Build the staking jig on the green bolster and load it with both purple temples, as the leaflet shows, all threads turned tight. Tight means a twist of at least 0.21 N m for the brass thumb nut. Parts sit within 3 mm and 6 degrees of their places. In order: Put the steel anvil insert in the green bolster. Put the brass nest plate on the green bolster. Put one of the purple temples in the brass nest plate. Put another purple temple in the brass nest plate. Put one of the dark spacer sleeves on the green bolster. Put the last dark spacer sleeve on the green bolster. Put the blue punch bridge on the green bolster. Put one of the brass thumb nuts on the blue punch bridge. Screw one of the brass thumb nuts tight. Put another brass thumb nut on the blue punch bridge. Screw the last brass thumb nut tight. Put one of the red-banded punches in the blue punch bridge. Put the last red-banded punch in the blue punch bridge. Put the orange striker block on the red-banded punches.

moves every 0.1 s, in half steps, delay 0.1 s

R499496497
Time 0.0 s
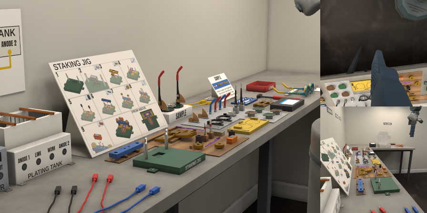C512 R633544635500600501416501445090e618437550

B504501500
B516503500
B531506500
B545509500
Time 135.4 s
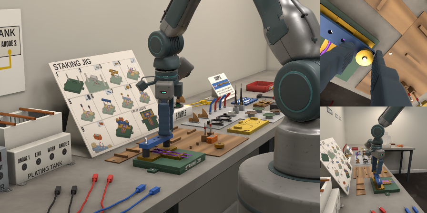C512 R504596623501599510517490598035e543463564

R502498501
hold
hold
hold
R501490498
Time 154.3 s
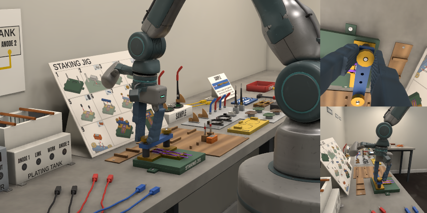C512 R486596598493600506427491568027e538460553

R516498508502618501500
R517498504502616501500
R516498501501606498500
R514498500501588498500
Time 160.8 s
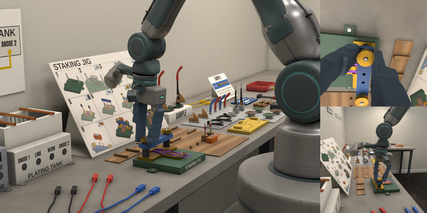C512 R486596598493600507432490573027e538460553

R515498506502620501500
R515498503503618499500
R514498500501606498500
R511498498500582500500
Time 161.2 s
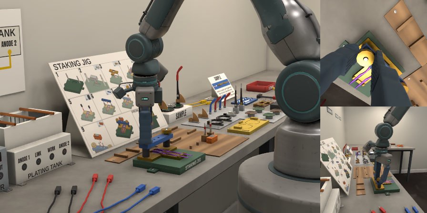C512 R489596599500600510510490599027e537460552

R507498500500544500500
hold
hold
R502498501500500500510
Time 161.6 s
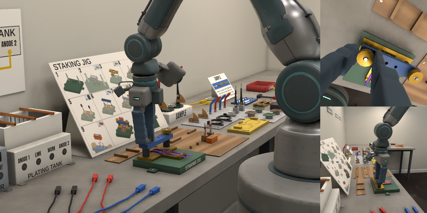C512 R490597599503600509537491592027e537461553

R502498501500500500508
hold
hold
R502496497500498500500
R499496502500468500500
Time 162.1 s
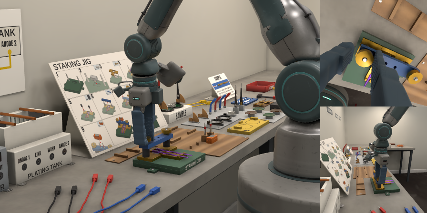C512 R490597599503600509537491592035e536461553

R494498506500432500500
R488498504500402500500
R484498499502386501500
R485496494502380501500
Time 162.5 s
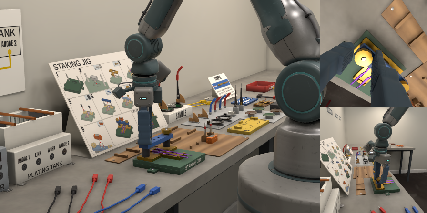C512 R488597600500600509496491599035e537461553

R487496491500378500500
R490498486499378502500
R490498483499378502500
R495498482499378502500
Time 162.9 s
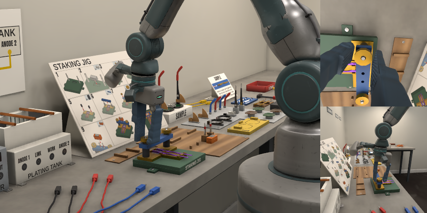C512 R485596598493600507421490560035e537460553

R499498480499378502500
R503498481499378502500
R506496480500378500500
R510498482500378500500
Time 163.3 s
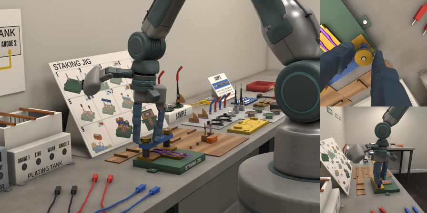C512 R484596594490600499403490477035e538461554

R515498486498378499500
R517498490498380499500
R519496493498380499500
R521498495500378500500
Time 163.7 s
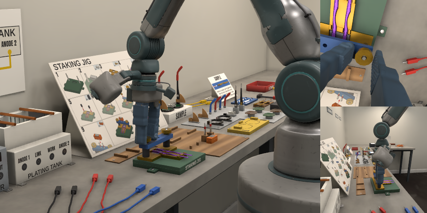C512 R486596591495600493456492411035e537461554

R522498500500378500500
R521498505500380500500
R519496508499380497500
R517498511499378497500
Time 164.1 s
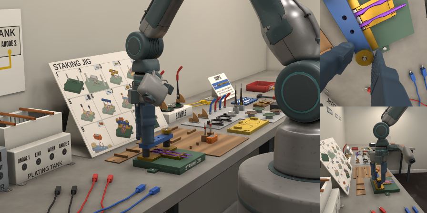C512 R490596591502600493541492409035e537461554

R513498513501378498500
R509498516500380500500
R506496516500380500500
R500498514501390498500
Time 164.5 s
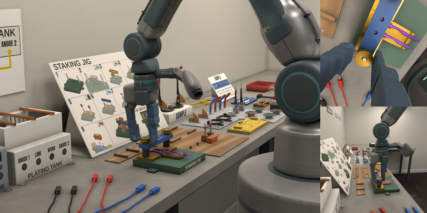C512 R493596594508600498596492473035e536461554

R495498511503404499481
R496498507502438501500
R498496503502474501500
hold
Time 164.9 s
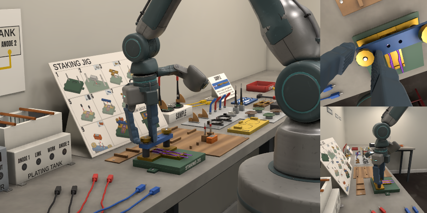C512 R492596597508600504592491539028e536461553

R500496500500504500500
R502496497500534500500
R503496492502570501500
R502498487502600501500
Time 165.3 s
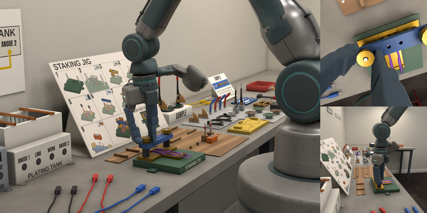C512 R492597596508600503594491534027e536462553

R500498486500614500500
R496498485499622502500
R493498486499622502500
R491498489499622502500
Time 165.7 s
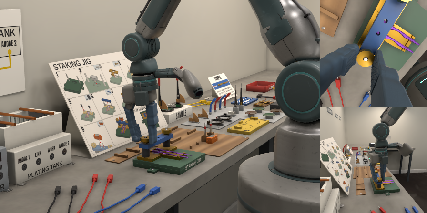C512 R492597594508600497591492459027e536462554

R488498489499624502500
R486498493499624502500
R485498497499622502500
R486498500501622503500
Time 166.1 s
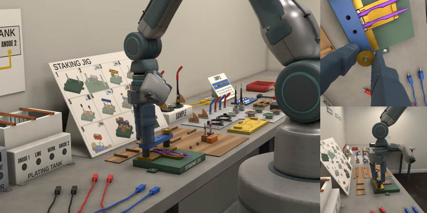C512 R490597592502600492526492404027e536462555

R485498504501622503500
R486498507501622503500
R489498509501622503500
R491498513502622501500
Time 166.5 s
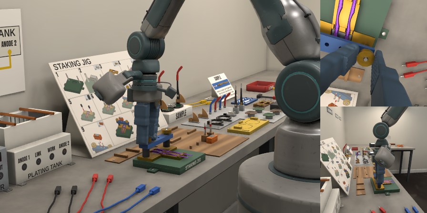C512 R487597592495600493442491419027e537461555

R494498513502622501500
R497498515502620501500
R500498514502620501500
R504498515502622501500
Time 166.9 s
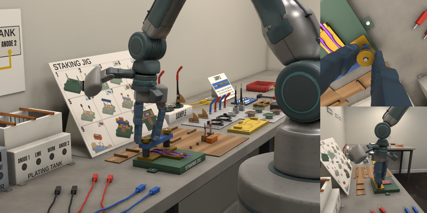C512 R485597595491600500401491493027e538461554

R507498514502622501500
R511498512502620501500
R512498511502620501500
R514498507503622499500
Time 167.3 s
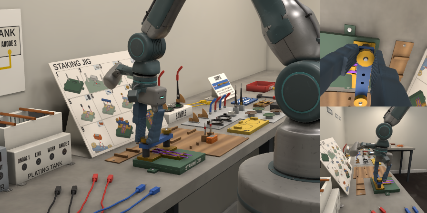C512 R486597598493600507431490572027e538460553

R515498506503622499500
R516498501503612499500
R513498499502596501500
R508498498500562500500
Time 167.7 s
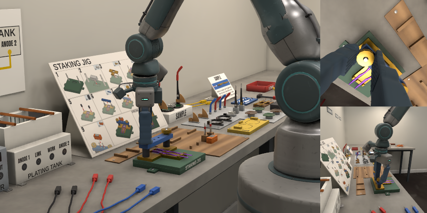C512 R489597599500600510509490599027e537461553

hold
hold
hold
R502498501500500500510
R502498501500500500508
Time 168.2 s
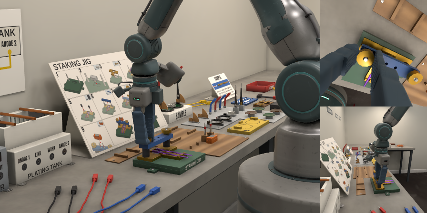C512 R490597599502600509535491593027e536461553

hold
hold
R501496498500488500500
R496496502500454500500
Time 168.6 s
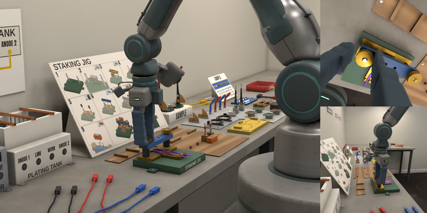C512 R490597599503600509535491593035e536461553

R492496504500422500500
R488498504500400500500
R487498498502390501500
R486498493502386501500
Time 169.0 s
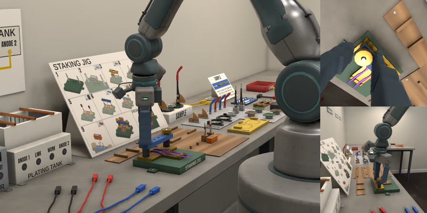C512 R488597600499600509487490599035e537461553

R488498489500386500500
R490498486499386502500
R491498484499388502500
R495496482499388502500
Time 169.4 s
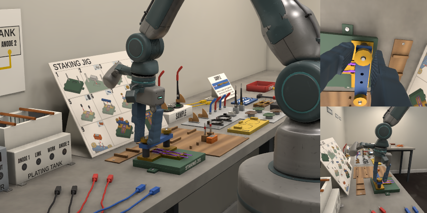C512 R485597598493600506419490558035e537461553

R499498480500386500500
R503498481500386500500
R507498483497386501500
R510496485497386501500
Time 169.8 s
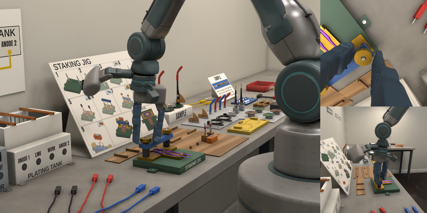C512 R484597594491600500402491480035e537461553

R512498486500386500500
R515498488500386500500
R518498491498386499500
R521496495498388499500
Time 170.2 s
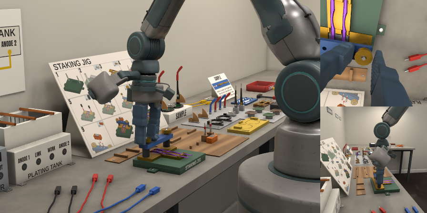C512 R486597591494600494448492415035e537461554

R518496498500388500500
R519498501500386500500
R518498505501386498500
R516498508501388498500
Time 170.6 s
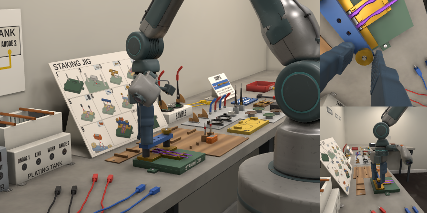C512 R490597591501600492527492404035e537461554

R512498511501392498500
R507498512499404497500
R503498509499426497481
R500498507500460500500
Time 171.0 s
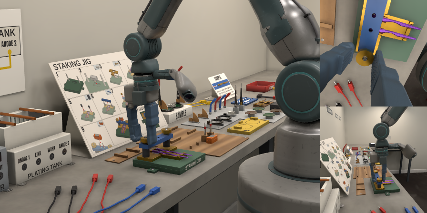C512 R492597593507600496586492450035e536462554

hold
hold
hold
hold
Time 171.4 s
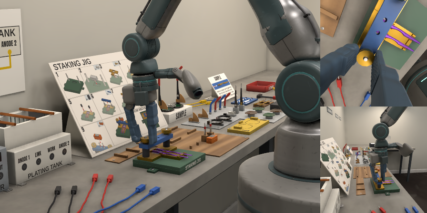C512 R492597594508600497594491467027e535462554

R500496500502516501500
R498496496502552501500
R494496491502588501500
R491496492502612501500
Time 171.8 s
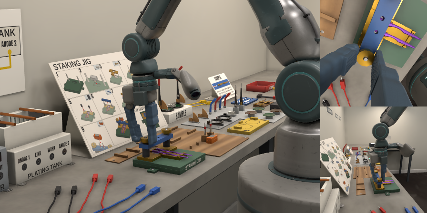C512 R492597593508600496588491454027e536462554

R488496492501622503500
R487498494501626503500
R485498497501626503500
R486496500499626502500
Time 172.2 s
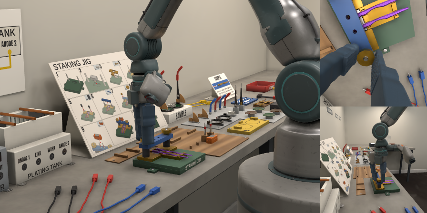C512 R490597592502600492525492404027e536462555

R486496503501624503500
R488498507501622503500
R489498509501622503500
R492498512501622503500
